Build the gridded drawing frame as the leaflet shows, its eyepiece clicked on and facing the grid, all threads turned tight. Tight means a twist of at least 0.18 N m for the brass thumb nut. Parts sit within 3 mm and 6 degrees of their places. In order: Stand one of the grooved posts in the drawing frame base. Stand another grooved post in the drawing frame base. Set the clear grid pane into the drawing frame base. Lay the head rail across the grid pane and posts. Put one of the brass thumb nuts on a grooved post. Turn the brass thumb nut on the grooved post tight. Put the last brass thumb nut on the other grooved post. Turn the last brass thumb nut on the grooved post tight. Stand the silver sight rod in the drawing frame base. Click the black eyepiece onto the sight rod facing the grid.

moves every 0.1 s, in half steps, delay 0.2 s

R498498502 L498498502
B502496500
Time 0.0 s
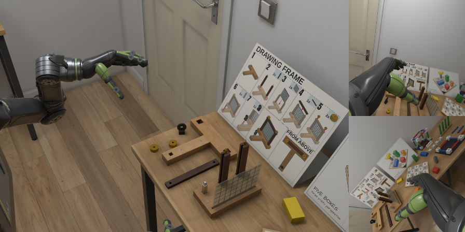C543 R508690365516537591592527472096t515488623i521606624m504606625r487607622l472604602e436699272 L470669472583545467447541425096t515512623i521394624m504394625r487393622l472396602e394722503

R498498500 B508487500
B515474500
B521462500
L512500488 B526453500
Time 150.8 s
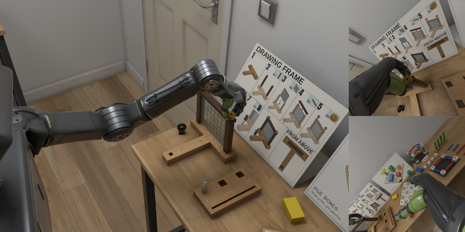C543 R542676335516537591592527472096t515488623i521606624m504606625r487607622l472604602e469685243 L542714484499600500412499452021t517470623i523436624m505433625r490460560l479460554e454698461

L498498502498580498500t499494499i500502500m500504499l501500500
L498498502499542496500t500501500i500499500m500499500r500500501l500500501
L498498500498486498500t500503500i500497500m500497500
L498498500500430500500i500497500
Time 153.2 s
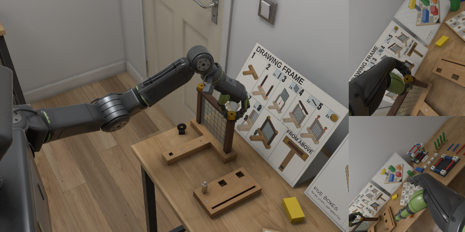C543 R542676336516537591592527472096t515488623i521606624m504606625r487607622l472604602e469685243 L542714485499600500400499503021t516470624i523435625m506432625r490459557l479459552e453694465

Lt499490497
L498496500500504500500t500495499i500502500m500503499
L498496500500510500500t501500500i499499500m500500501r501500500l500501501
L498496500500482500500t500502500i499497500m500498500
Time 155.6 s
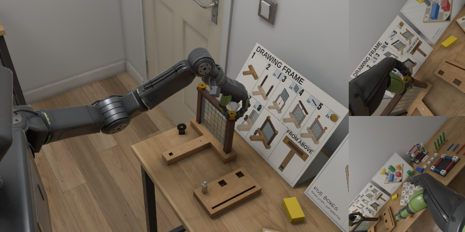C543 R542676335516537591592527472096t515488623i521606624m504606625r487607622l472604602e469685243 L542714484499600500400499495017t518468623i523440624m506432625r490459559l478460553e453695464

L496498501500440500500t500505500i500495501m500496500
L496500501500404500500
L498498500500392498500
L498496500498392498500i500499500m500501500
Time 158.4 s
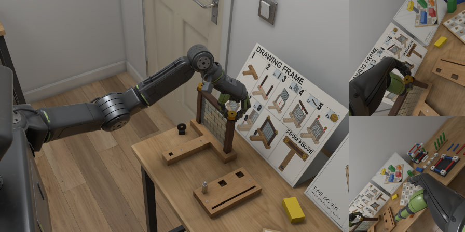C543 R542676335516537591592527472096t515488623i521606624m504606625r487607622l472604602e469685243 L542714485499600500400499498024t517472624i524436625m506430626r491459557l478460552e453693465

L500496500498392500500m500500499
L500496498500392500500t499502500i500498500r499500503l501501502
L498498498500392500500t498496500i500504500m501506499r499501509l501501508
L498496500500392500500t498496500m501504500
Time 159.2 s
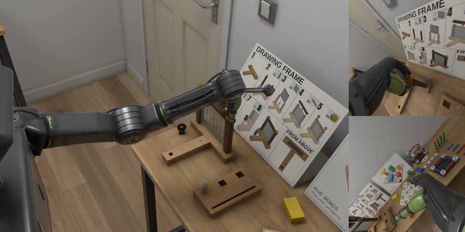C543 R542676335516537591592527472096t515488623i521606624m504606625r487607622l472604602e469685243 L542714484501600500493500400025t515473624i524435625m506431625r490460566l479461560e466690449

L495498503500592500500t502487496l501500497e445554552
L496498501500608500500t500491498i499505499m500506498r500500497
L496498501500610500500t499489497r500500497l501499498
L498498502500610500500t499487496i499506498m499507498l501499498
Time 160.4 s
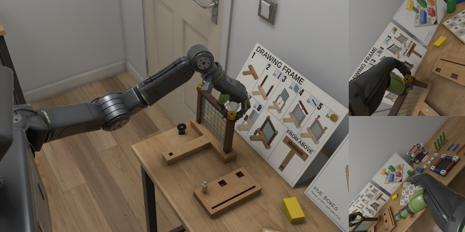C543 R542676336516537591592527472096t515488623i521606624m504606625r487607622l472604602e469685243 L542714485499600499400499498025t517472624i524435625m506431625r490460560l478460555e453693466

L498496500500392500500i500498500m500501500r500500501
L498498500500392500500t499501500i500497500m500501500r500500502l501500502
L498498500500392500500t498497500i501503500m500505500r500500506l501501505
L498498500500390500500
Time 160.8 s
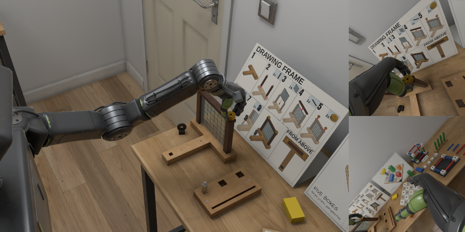C543 R542676335516537591592527472096t515488623i521606624m504606625r487607622l472604602e469685243 L542714485500600499437499422030t517475624i523431625m506429625r490460561l479460555e457697458

L498496500502408500500m500505500
L496496499502446502500i500499500m500501499r500499500
L496496499500498502500t501492498i499502499m500504498r500499498l500500498
L496498501500554500500t502485496i499505498m500506497r500500497
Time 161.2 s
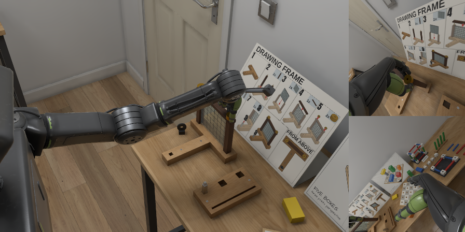C543 R542676335516537591592527472096t515488623i521606624m504606625r487607622l472604602e469685243 L542714484501600500495500400025t515474624i524434625m506432626r490460566l479461560e468688448

L495498503500594500500m500507497r500500497l501500497e445552552
L495498503500608500500t501486496i499507498m500509497r500500497
L498498502500608500500t500485496i499508499r500500497l501499497
L498498500500608500500r500500497
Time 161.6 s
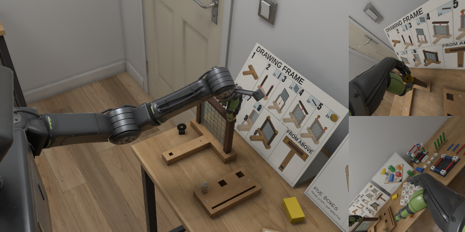C543 R542676335516537591592527473096t515488623i521606624m504606625r487607622l472604602e469685243 L542714484500600499451499413022t517471624i524434624m506433625r490460563l479461557e461695454

L498498500500610500500r500500497l500500498
L498498502498610500500r500500497l500500498
L500496502498588498500
L500496500499546496500
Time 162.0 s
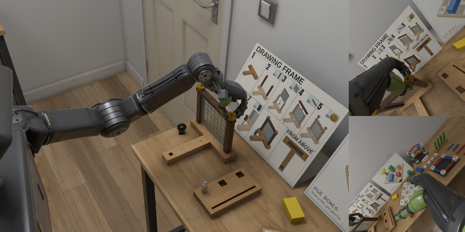C543 R542676335516537591592527472096t515488623i521606624m504606625r487607622l472604602e469685243 L542714484498600500403499475022t517471624i524435625m506434625r491460559l479461554e453697463

Lt499487496i499505498m500506498r499499498l500499498
Lt498490497i499504498m500505498
hold
L498496500500502500500t499494499i500502500m500503499
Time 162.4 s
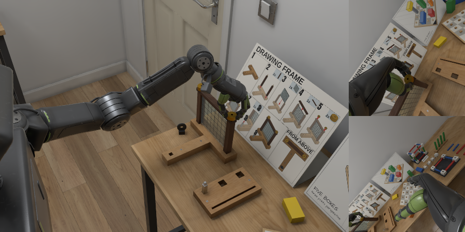C543 R542676336516537591592527472096t515488623i521606624m504606625r487607622l472604602e469685243 L542714485500600500400500505022t516471624i524435625m506433625r490459557l479460552e453693466

L498496500500508500500t501499500i500500501m500501500r500500501l500500501
L498496500500490500500t501502500i500498500m500498500
L498498500500444502500t501503500i500496500m500496500
L496500499500406502500t500503500
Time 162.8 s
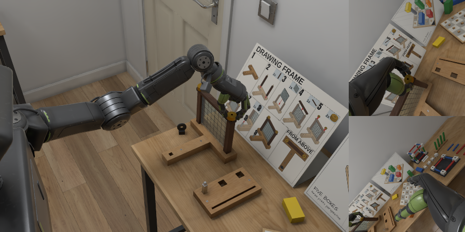C543 R542676335516537591592527472096t515488623i521606624m504606625r487607622l472604602e469685243 L542714485500600500400500507024t516473624i524434625m506433625r490459557l478459552e453692466

L496498499500394500500m500499500
L498498500500392498500t499502500i500499500m500499500r500500502l500500502
L498498500500390498500i500499500r500499504
L498498502500390500500t499496500i500505500m501505500r500500508l501502507
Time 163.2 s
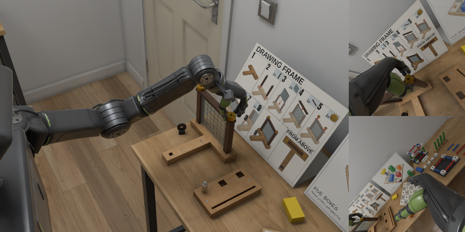C543 R542676335516537591592527472096t515488623i521606624m504606625r487607622l472604602e469685243 L542714484499600499417499444031t516476624i524430625m506429625r490459558l478459552e453697462

L498496502500392502500i500504500m501505500
L498496500502410502500i500504500m500505500r500501504
L496496499502446500500i499501500m500501500
L496498501502496500500t501491498i499503499m499505498r500500498l500499498
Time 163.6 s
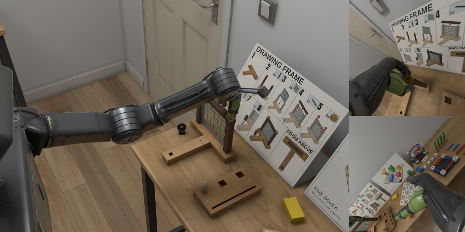C543 R542676335516537591592527472096t515488623i521606624m504606625r487607622l472604602e469685243 L542714484501600499482499402026t515474624i524434625m507432626r490459565l479461559e464692452

L495500503500554502500t502484495i499506498m500508496r500500497l501500497
L495500503500594502500t502484495i499507498m500509496r500500497l501500497e445552554
L493498503500608500500t500484495i499508498m500510496r500500497l501500497
L496498501500608500500r500500497
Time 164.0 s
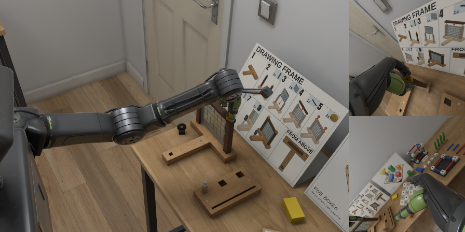C543 R542676335516537591592527472096t515488623i521606624m504606625r487607622l472604602e469685243 L542714484500600499470499405021t517471624i523436625m506433625r490460564l479461557e465691450

L498498502500610500500t497485496r500500497l500500498
L498498502498610500500r500500497l500500498
L498498502498610498500
L498496502498592498500t499491498i500503499m500506498r500500499
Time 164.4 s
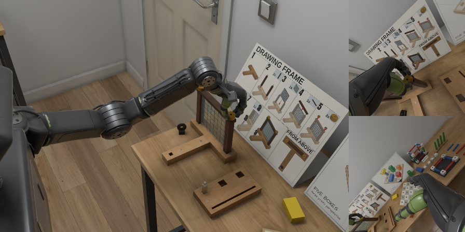C543 R542676335516537591592527472096t515488623i521606624m504606625r487607622l472604602e469685243 L542714484499600500410499456020t517471624i523437625m506433625r490460560l479461554e454697461

L498496502498554498500t501499500i500499500m500501500r500500501l500500501
L498498502500502498500t501502500i500497500m500498500
L498498502500444500500t500504500i500496500m500496500
L496500499500406500500i500497500
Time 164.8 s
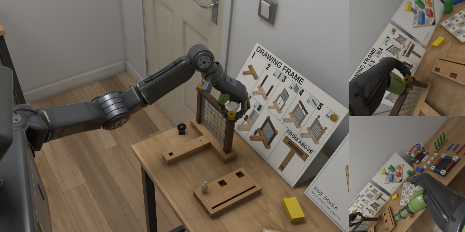C543 R542676336516537591592527472096t515488623i521606624m504606625r487607622l472604602e469685243 L542714484499600499400499507022t518472624i524436625m506432625r490460559l479461554e453692466

L498498500500394498500i500498500
L500498500500392498500i500497500r500500502l501500502
L500498500500392500500t499502500i500497501l500500503
L498498500500392500500t498496500i500502501m500505500r500500506l500500505
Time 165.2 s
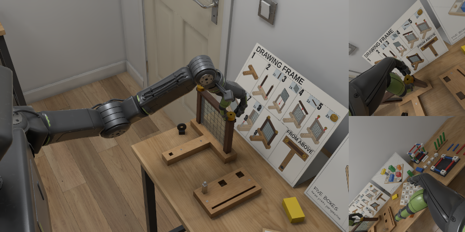C543 R541676335516537591592527472096t515488623i521606624m504606625r487607622l472604602e469685243 L542714485500600499424499436030t517475624i524432625m506429625r490460560l479461555e455698460

L498496500500390500500t498496500
L496496499500408502500i500504500m500505500
L496496497502446502500i500501499m500501499r500499500
L496496501502498500500t501491498i499504499m500504498r500499498l500500498
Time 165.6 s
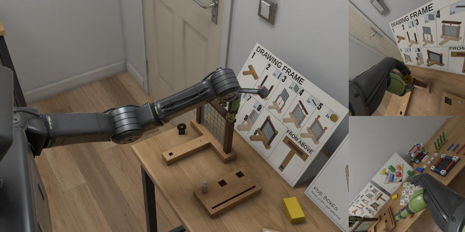C543 R542676335516537591592527472096t515488623i521606624m504606625r487607622l472604602e469685243 L542714484501600499482499402026t515473624i524433626m506432625r490460566l479461559e464692452

L495498503500556500500t502484495i499507498m500507497r500500497l501500497
L495500503500594500500t502484495i499507498m500508497r500500497e445552554
L496498501500606500500t500488496r500500497l501499497
L496498501500610500500t499487496m500508497r500500497
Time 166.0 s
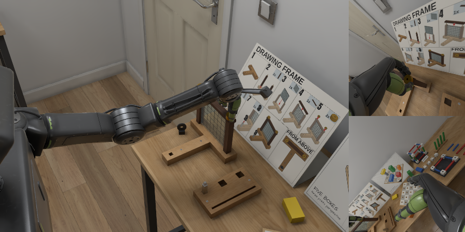C543 R542676335516537591592527472096t515488623i521606624m504606625r487607622l472604602e469685243 L542714484500600499470499405021t517470624i523435625m506432625r490460564l479461557e465691451

L498498502500610500500r500500497l500500498
L498498502500610500500t499485496i499507498m500509497r500500497l500500498
L498498500500610500500l500500498
L498496502498590498500r499499497l500499498
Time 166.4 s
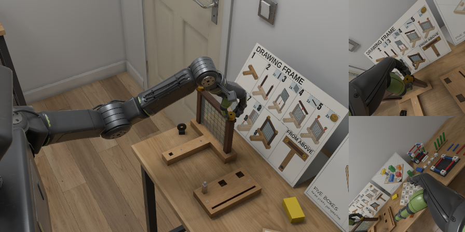C543 R542676335516537591592527472096t515488623i521606624m504606625r487607622l472604602e469685243 L542714484499600500410499455021t517470624i523436625m506433625r491460560l479460555e454697462

L500496502498546498500
L500496500498514498500t498487496i499505499m500507498l500499498
Lt498490497i500504499m500506498r500499499
Ll500499499
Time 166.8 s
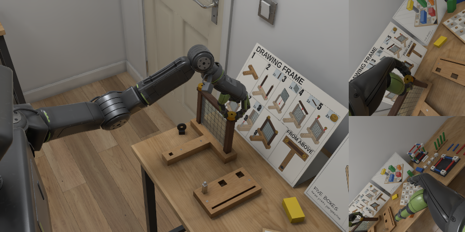C543 R542676336516537591592527472096t515488623i521606624m504606625r487607622l472604602e469685243 L542714485499600500400499505021t517471624i523436625m506433625r490459557l479459552e453692466

L496498499500502500500t499495499i500502500m500504499
L498498502500508500500t500499500i499500500m500501500r500501500l500500501
L500498502500490500500t500502500i499498500m500498500
L498500502500444500500t500503500i500496500m500496500
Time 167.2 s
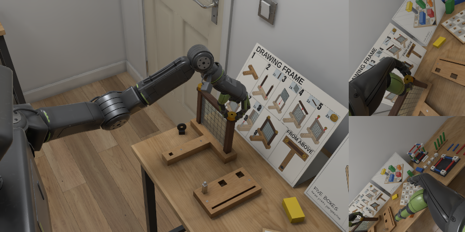C543 R542676335516537591592527472096t515488623i521606624m504606625r487607622l472604602e469685243 L542714485499600500400499508023t516472624i524436625m506432625r490458557l478458551e453692466

L496500499500408500500t500503500
L498498500500394500500i500498500m500499500
L500496500500392500500
L498496500500392500500t500501500i500499500r500500502l500501501
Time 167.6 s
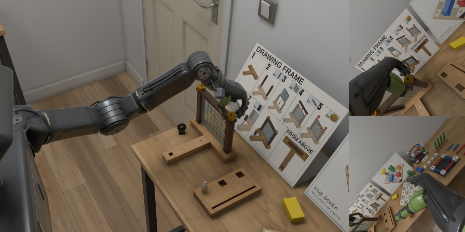C543 R542676336516537591592527472096t515488623i521606624m504606625r487607622l472604602e469685243 L542714485499600499407499462029t516475624i524432625m506429625r490459557l478459552e452696464

L498498500500392500500t500502500i500498500r500500503
L498498500500394500500r500501504l501502503
L498496500502414502500t499502500i500498500r500500506l501501506
L496496499502454502500r500500505l501501505
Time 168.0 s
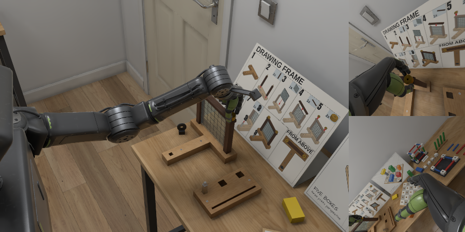C543 R542676335516537591592527472096t515488623i521606624m504606625r487607622l472604602e469685243 L542714485501600498463499407031t516476624i523430625m506429625r490459559l478460553e460695455

hold
Lr500500502l500500502
hold
hold
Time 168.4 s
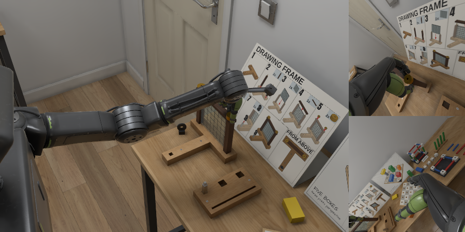C543 R542676335516537591592527472096t515488623i521606624m504606625r487607622l472604602e469685243 L542714484500600499492499400033t515478624i523429625m506429625r490460565l479461558e467688449

L498500500t500496500i500504500m500505500
L498500500502502502500
Lt500496500i500504500m500505500
Lt500497500i500504500m500499500
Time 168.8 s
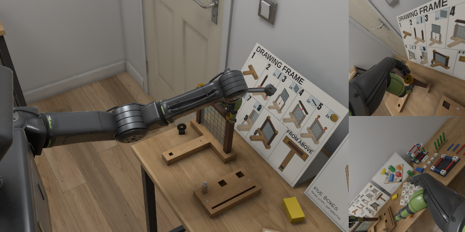C543 R542676335516537591592527472096t515488623i521606624m504606625r487607622l472604602e469685243 L542714484500600500491500400029t515476624i523431625m506432625r490460566l478461560e467688449

Lt500501500i500504500
L498498502500502500500t500492498m500506498r500500499l500500499
L496500501500516500500t501484496i499506498m499510497r500500497l501500497
L496498501500532500500i499505498
L496498501500538500500t501483495i499506498m500509497r500500497l501499497
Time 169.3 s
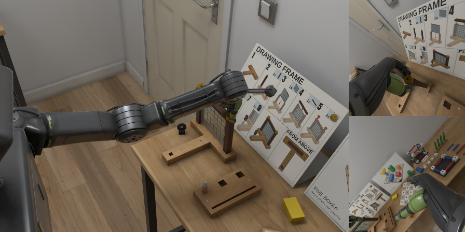C543 R542676335516537591592527472096t515488623i521606624m504606625r487607622l472604602e469685243 L542715485499600500490500400025t515474624i524435625m506433625r490460566l478461559e467688449

L495498503498538500500t500484495r500500497l501499497
L498498502498538498500t500483495i499507498m500511496
L498498502500538498500r500500497l500500498
L498498502500540500500t499483495l500500498
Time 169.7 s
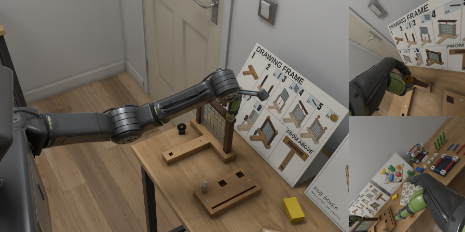C543 R542676335516537591592527472096t515488623i521606624m504606625r487607622l472604602e469685243 L542715485499600500462500407022t517471624i524436625m506434625r490460561l479460555e461694454

L496498501500540500500r500499497l500500498e478508525
L496498501500538500500l500499498
L498498502500538500500t499482494i499507498m500511496
L498498502500538500500t499479493i499508497m500512495r499499499
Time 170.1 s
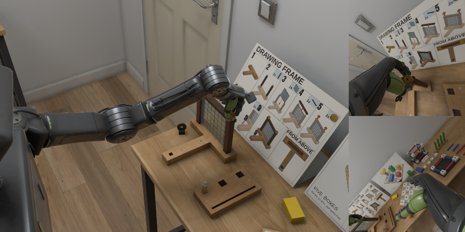C543 R542676335516537591592527472096t515488623i521606624m504606625r487607622l472604602e469685243 L542715484499600501440500420021t517471624i523436625m506434625r490460558l479460553e458696457

L498498502500538498500t499477492i499510497m500514495l500499499
L495498503498538498500t498483495i499506498m500511496r500499499
L496498501498540500500t499481494i499507498m500512496r500499499
L498498502500540500500t499478493i498508498m500513495r500499499
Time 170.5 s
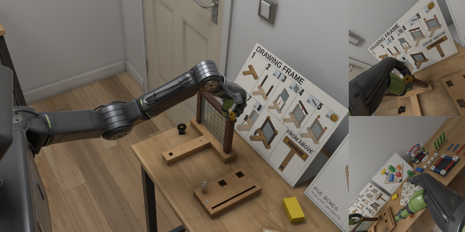C543 R542676335516537591592527472096t515488623i521606624m504606625r487607622l472604602e469685243 L542715484499600501420500441021t517471624i524437624m506434625r490458557l478459551e454697461

L498498502500538500500t499475491i498510497m499514494
L498498502500538500500t498479493i499508498m499513495
L498498502500536500500t498484495i499506498m500511496
L496498501500524500500t498481494i499507498m500512496
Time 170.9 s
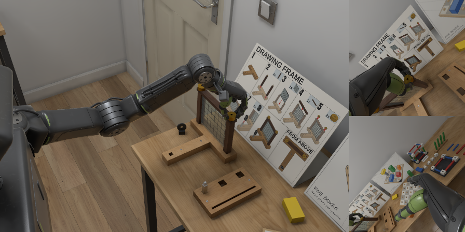C543 R542676335516537591592527472096t515488623i521606624m504606625r487607622l472604602e469685243 L542715484499600501406500466021t517471624i523436625m506434625r490457556l478458551e452697464

L496498501t498483495i499506498m500511496
Lt497482494i499507498
Lt498480493i499508497m500513495
Lt498483495i499507498m500510496
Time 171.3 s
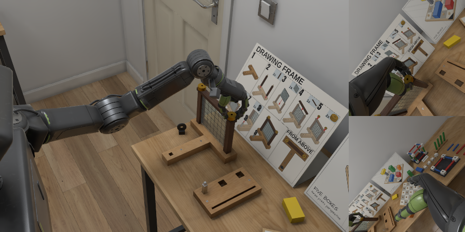C543 R542676335516537591592527472096t515488623i521606624m504606625r487607622l472604602e469685243 L542715484499600501401500483021t516471624i524436625m506434626r490457556l478458551e452695465

L498498502498506500500t500494499i499502500m500504499
L497498504496504499500t500501500i500499500m500499500
L497498504498470500500t500503500i500497500m500497500
L498500502500430500500t500504500i500495500m500495500
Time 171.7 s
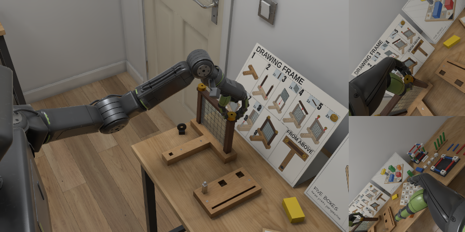C543 R542676335516537591592527472096t515488623i521606624m504606625r487607622l472604602e469685243 L542714485499600500401499485023t516472624i524436625m506433626r490457556l478458551e452695465

L498500500500412500500
L498496500500408498500t500502500i500498500
L498496498500408498500i500499500r500501502l500501501
L498498498500408500500r500502503
